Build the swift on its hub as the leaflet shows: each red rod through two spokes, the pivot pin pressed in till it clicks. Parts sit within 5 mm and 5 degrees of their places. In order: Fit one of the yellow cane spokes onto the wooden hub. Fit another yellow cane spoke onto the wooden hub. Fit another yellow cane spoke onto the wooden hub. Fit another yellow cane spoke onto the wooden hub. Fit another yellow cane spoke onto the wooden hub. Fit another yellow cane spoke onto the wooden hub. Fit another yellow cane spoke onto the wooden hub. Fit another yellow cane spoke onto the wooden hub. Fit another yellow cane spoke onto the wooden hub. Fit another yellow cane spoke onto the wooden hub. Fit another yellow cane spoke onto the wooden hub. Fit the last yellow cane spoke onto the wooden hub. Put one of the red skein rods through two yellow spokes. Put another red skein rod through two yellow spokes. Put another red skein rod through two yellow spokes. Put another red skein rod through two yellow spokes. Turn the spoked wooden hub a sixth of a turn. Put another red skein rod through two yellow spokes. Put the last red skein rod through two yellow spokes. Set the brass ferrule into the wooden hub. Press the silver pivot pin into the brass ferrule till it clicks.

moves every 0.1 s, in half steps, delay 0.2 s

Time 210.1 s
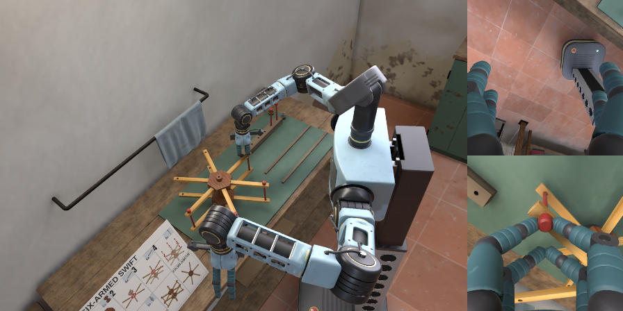C547 R479801537493600500510501400011t518487630i519514631m481506628r481494628e551734570 L473729363500600500518500598112t519566631i519434631m481434631r481566631e543689337

R512496495505508507500
R516496490505508507500
R521498484505508504500
R526498478503508503500
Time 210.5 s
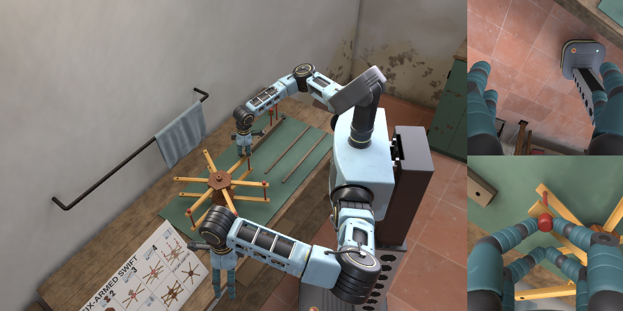C547 R480801537490599502506503400011t518487630i519514631m481506628r481494628e552733571 L472729363500600500518500598112t519566631i519434631m481434631r481566631e543689337

R535500467503510500500
R542500455501510498500
R548500441501508498500
R549500431501508498500
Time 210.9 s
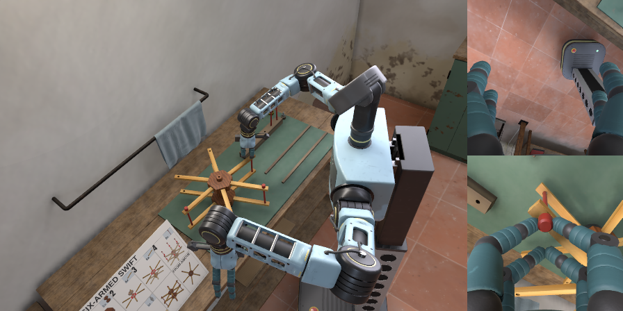C547 R484801533489599505501505400011t518487631i519514631m481506628r481494628e554733571 L472729363500600500518500598112t519566631i519434631m481434631r481566631e543689337

R544500425500508497500
R539498421500510497500
R532498417500510497500
R526498415500510497500
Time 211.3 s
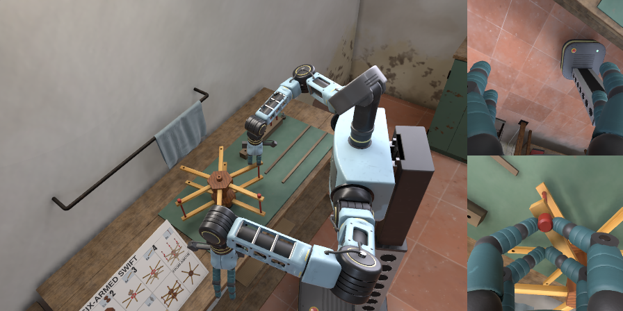C547 R492801521490599506497506400011t518487631i519514631m481506628r481494628e552734571 L473729363500600500518500598112t519566631i519434631m481434631r481566631e543689337

R520500413500508497500e444508464
R514500413500508497500
R508500418500508497500
R501498426498508499500
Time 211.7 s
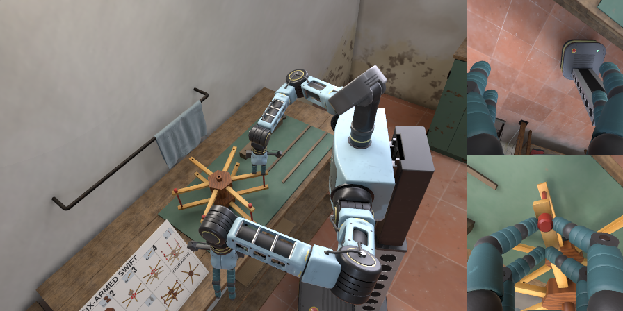C547 R496801507492599507491507401011t518487630i519514631m481506628r481494628e545736566 L473729363500600500518500598112t519566631i519434631m481434631r481566631e543689337

R499498442498508499500
R496498455498510499500
R497498469500510500500
R498500480500508500500
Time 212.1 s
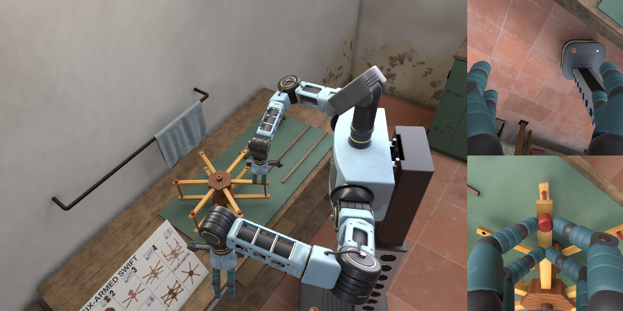C547 R496801495494600508487507401011t518487630i519514631m481506628r481494628e536737559 L472729362500600500518500598112t519566631i519434631m481434631r481566631e543689337

R500500490
R503500497497504500500
R504498508493502502500
R506498515489500504500
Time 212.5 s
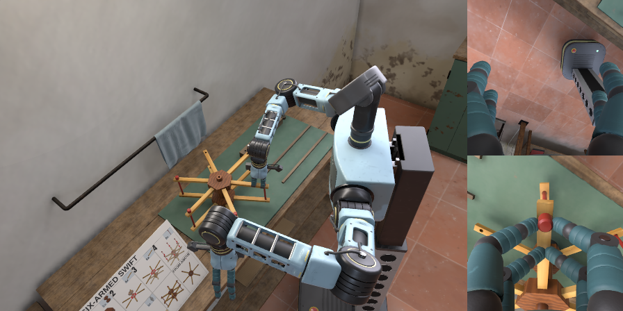C547 R495801492494600508482507402011t518487630i519514631m481506628r481494628e533738556 L472729362500600500518500598112t519566631i519434631m481434631r481566631e543689337

R506498515
R504498511493500502500
hold
hold
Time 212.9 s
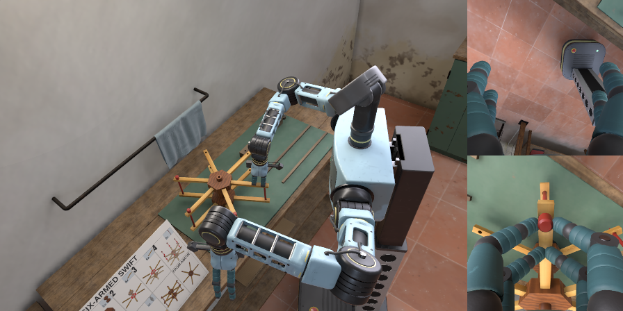C547 R495801494493600503482502402011t518487630i519514631m481506628r481494628e535738558 L473729363500600500518500598112t519566631i519434631m481434631r481566631e543689337

hold
hold
hold
hold
R503502503
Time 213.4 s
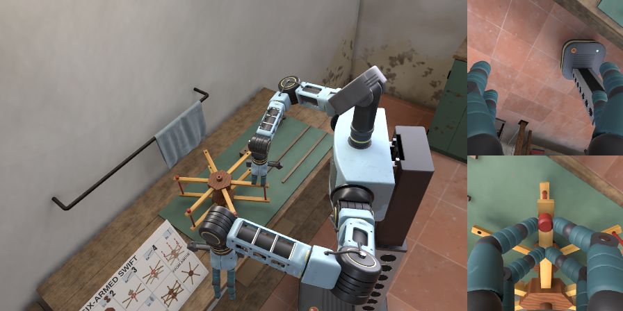C547 R495801494493600502482501402011t518487630i519514631m481506628r481494628e536738559 L472729362500600500518500598112t519566631i519434631m481434631r481566631e543689337

hold
hold
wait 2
Rt500504499i500492497m500497499r500503499
R502502501t501500500i500499500m500499500r500499500
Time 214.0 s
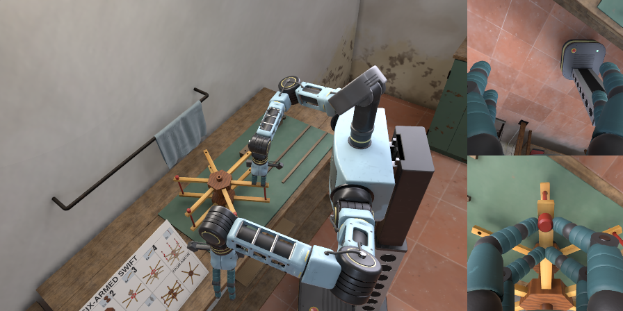C547 R495801494493600502482501402011t518487630i519514631m481506628r481494628e536739559 L472729362500600500518500598112t519566631i519434631m481434631r481566631e543689337

Rt500498500i500502500m500502500r500498500
R504498501t500496500i500504500m500504500r500496500
R504480501t500496500i500505500m500505500r500496500
R502462504500498500500t500500499i500500499m500501500r500500499
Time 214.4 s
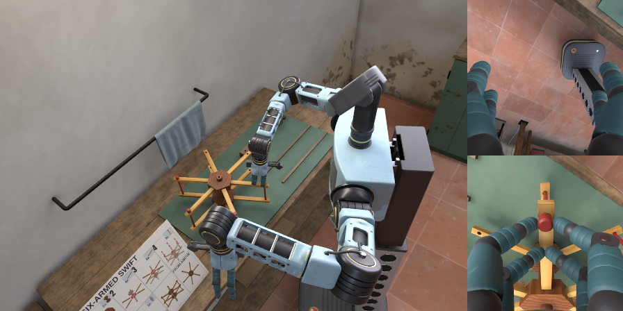C547 R495801494493600502482501402014t519485631i519516631m481507629r481492628e536739559 L472729362500600500518500598112t519566631i519434631m481434631r481566631e543689337

R493452512501488498500t500496500i500503500m500508502r500492502
R482454524501476498500i500503500m500509502r500491502
R472468537500464497500m500509502r500490503
R468482546501456496500m500506501
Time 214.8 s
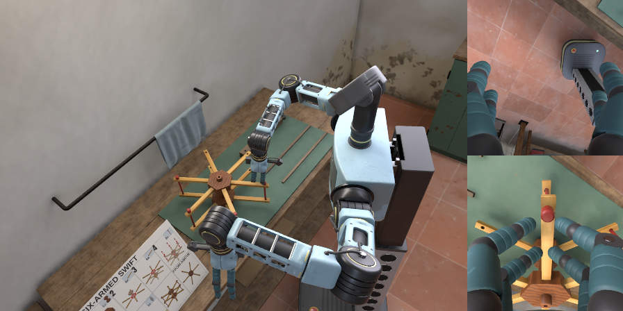C547 R495796495493600502485501401021t519482631i519519631m481513629r481487629e537737560 L473729362500600500518500598112t519566631i519434631m481434631r481566631e543689337

R465494549501452496500t500499500m500504501
R465500549501450496500r500498500
R464504550500450497500e508492506
R465504549500450497500e505492504
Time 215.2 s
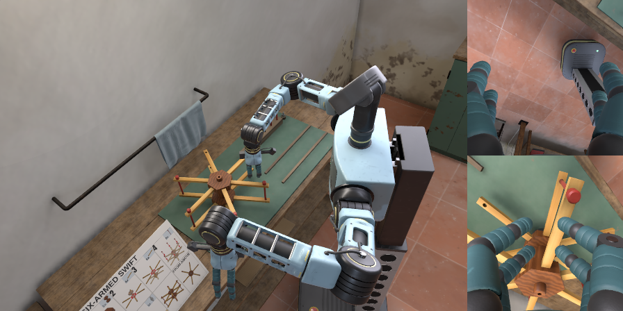C547 R489793502495600501510501401026t519479631i519521631m481520631r481480631e538734562 L472729363500600500518500598112t519566631i519434631m481434631r481566631e543689337

R465506549501450498500e502494501
R465506549501450498500e500496500
R465506549501450498500e497498497
R465508549501450498500e497500497
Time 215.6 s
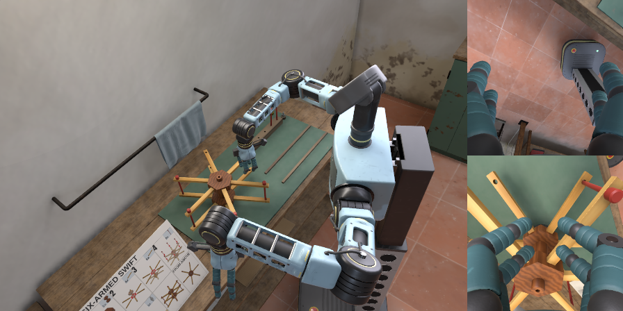C547 R483794510497600500538501407026t519479631i519521631m481521631r481479631e540733563 L473729363500600500518500598112t519566631i519434631m481434631r481566631e543689337

R463510548503448497500e494500495
R463512548503450497500e492502494
R467510543501458498500e491502492
R475510537501468498500e494502495
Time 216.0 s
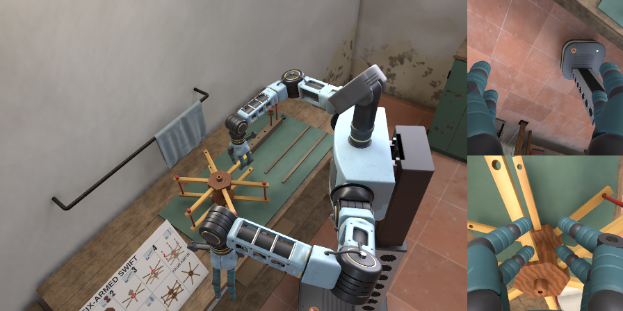C547 R477795518499600500563500422026t519479631i519521631m481521631r481479631e539733563 L473729363500600500518500598112t519566631i519434631m481434631r481566631e543689337

R485508524e495502496
Re497502497
R499500504500496500500
hold
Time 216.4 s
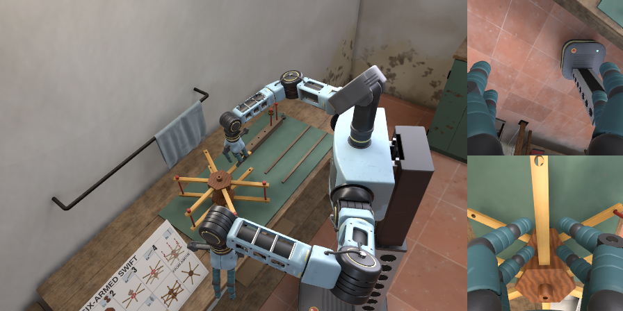C547 R472797523500600500575500434026t519479631i519521631m481521631r481479631e538733562 L472729363500600500518500598112t519566631i519434631m481434631r481566631e543689337

hold
hold
R502518501497500503500
R502536501
R503544503497498503500
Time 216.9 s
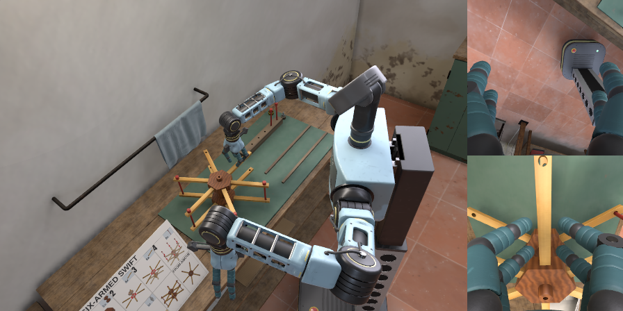C547 R472797523501600500576500435026t519479631i519521631m481521631r481479631e538733562 L472729363500600500518500598112t519566631i519434631m481434631r481566631e543689337

R502536501t500504500i500495500m500495500r500504500
R503524500
R503514500t500504500i500495500m500495500r500504500
Rt500504500i500496500m500496500r500504500
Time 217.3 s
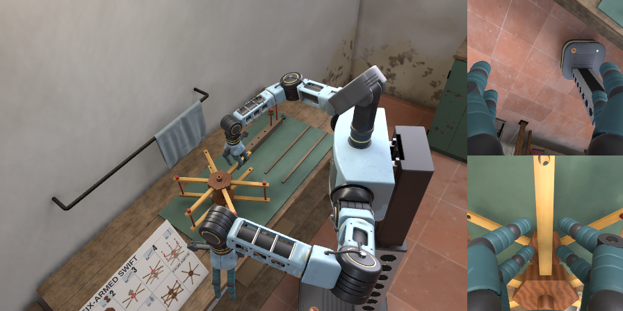C547 R472803524499600499576500436025t519480631i519521631m481520631r481479631e538736562 L472729363500600500518500598112t519566631i519434631m481434631r481566631e543689337

Rt500505498i500491497m500491497r500508497
R503498500503502500500t500514494i500478490m500478489r500521490
Rt500522489i500467480m500467480r500532481
R503496500t500522489i500467479m500466479r500533480
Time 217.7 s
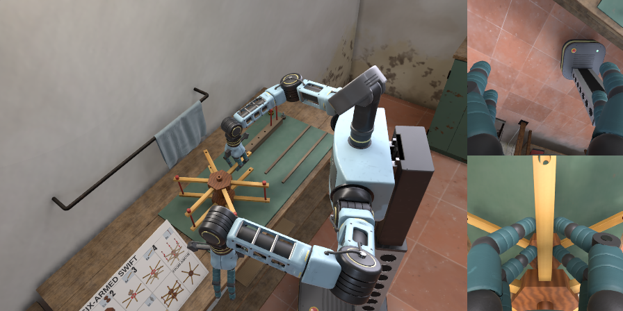C547 R472805523499600499577500436015t519484631i519515631m481515631r481484631e538737561 L473729363500600500518500598112t519566631i519434631m481434631r481566631e543689337

R503496500501502498500
hold
R501498498
hold
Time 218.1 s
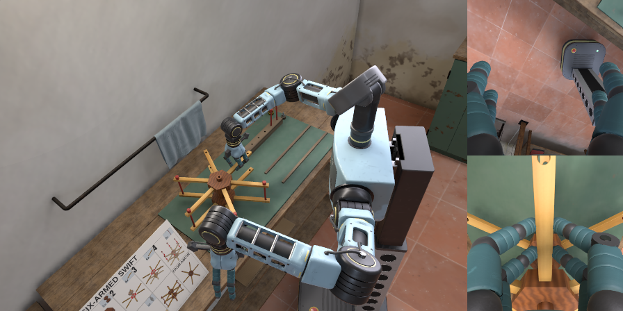C547 R472805523499600500576500435011t519486630i519513630m481513630r481486630e538736561 L472729363500600500518500598112t519566631i519434631m481434631r481566631e543689337

R500498497
R508498494500510500500
R516498487500520500500
R525498476499534502500
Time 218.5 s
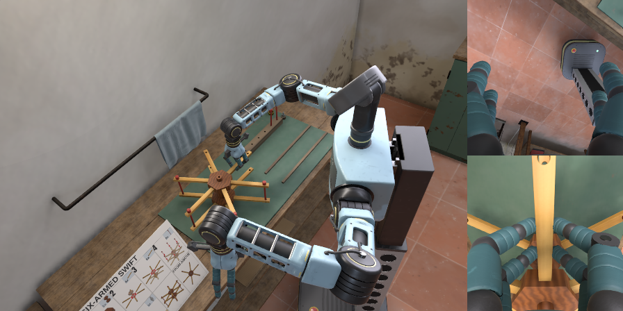C547 R472805523500600500576500435011t519486630i519513630m481513630r481486630e538736561 L473729363500600500518500598112t519566631i519434631m481434631r481566631e543689337

R531500469499542502500
R532500461500548500500e500498500
R531500459500550500500
R527498455500552500500
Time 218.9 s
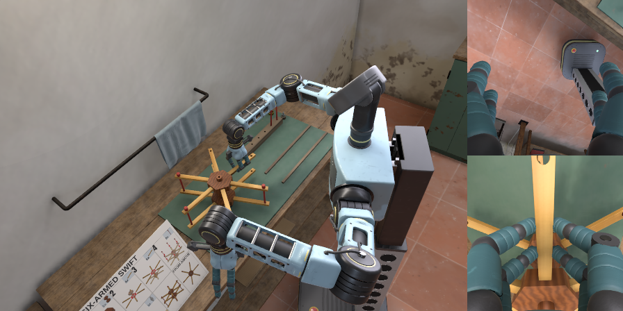C547 R475805520500600500564500423011t519486630i519513630m481513630r481486630e538737561 L472729363500600500518500598112t519566631i519434631m481434631r481566631e543689337

R524498455500552500500
R521498452500552500500
R517498451500552500500
R514498452499552502500
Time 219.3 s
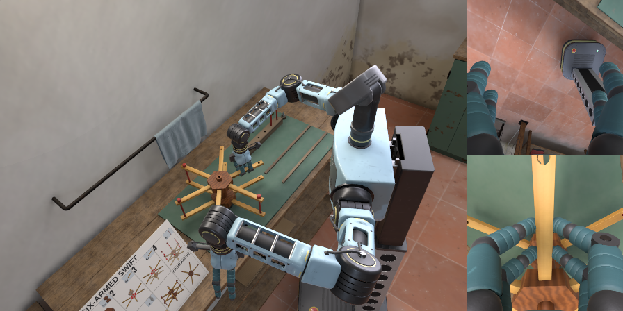C547 R479805513500600501539501408011t519486630i519513630m481513630r481486630e538737561 L473729363500600500518500598112t519566631i519434631m481434631r481566631e543689337

R509498451499552502500
R505498450499552502500
R502500450498550499500
R500500456500544500500
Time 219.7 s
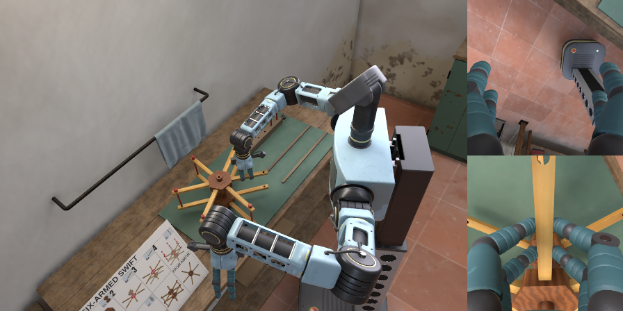C547 R481805505500600500511501401011t519486630i519513630m481513630r481486630e535739558 L472729363500600500518500598112t519566631i519434631m481434631r481566631e543689337

R500498466500536500500
R500498482
R498498496499506502500t500516493i500475487m500474486r500526487
R500498503t500506498i500491497m500491497r500509497
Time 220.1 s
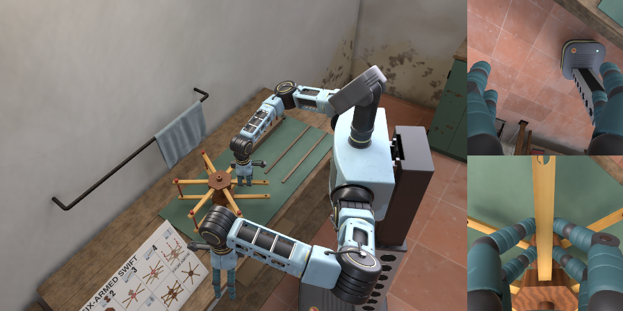C547 R481805497500600501485501401011t519486630i519513630m481513630r481486630e532740554 L472729363500600500518500598112t519566631i519434631m481434631r481566631e543689337

Rt500499500i500501500m500501500r500499500
Rt500497500i500503500m500503500r500497500
Rt500497500i500503500m500503500r500497500
hold
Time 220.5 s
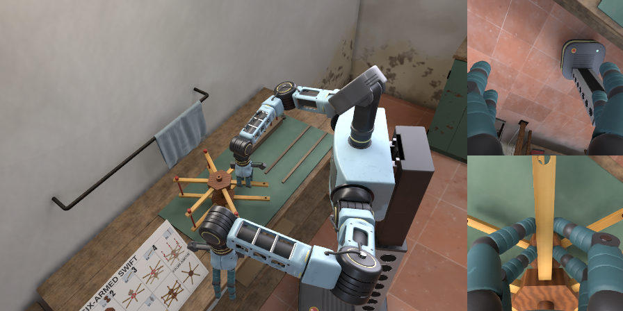C547 R481805496500600500482500402014t519485630i519515631m481515631r481485630e531741554 L473729362500600500518500598112t519566631i519434631m481434631r481566631e543689337

hold
Rt500498500i500503500m500503500r500498500
R504500501t500498501m500503500
Rt500498501i500503500m500503500r500498501
Rt500498501m500502500r500498501
hold
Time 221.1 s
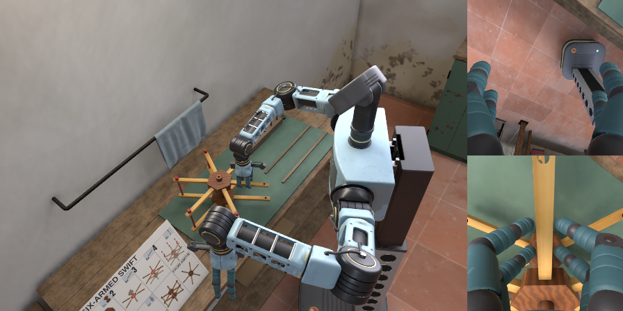C547 R481805497500600500482500402023t519480630i519519631m481519631r481481630e532740554 L473729362500600500518500598112t519566631i519434631m481434631r481566631e543689337

Rm500501500
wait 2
R502480501t500503499i500497499m500496499r500505499e496488499
R503464505t500510497i500487496m500486495r500515495e497480503
R510452529500504500500t500505499i500494499m500493498r500507498e513474521
R517454558500506500500t500498501i500502501m500502501r500497501e532474539
R526466591500510500500
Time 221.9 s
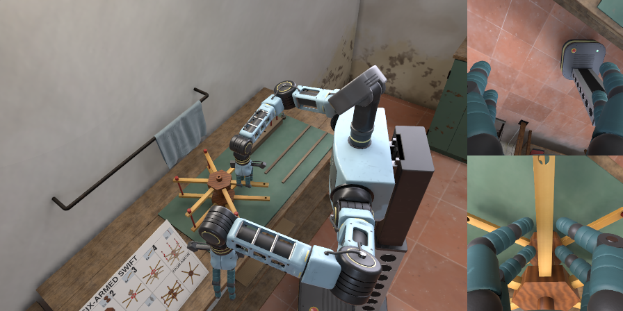C547 R481802497499600500482500402019t519482630i519518630m481517630r481483630e531739554 L472729362500600500518500598112t519566631i519434631m481434631r481566631e543689337

R533482615502514501500
R535492630502516501500m500503501
R537498634502516501500
R537500634502518501500
